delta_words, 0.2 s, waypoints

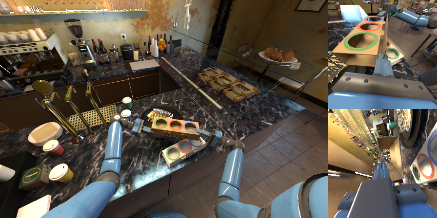R 215 607 435, -89 -3 46, -7 100 -7, 1. L -73 614 436, 90 43 -8, -12 8 -99, 1. Base. Head -5 43. Camera 1716, 0 69 73, 100 0 0

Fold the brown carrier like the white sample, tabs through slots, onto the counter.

R up 1 near 1 tipaway 0 close 1 L right 0 tipnear 1 close 1 B500500500
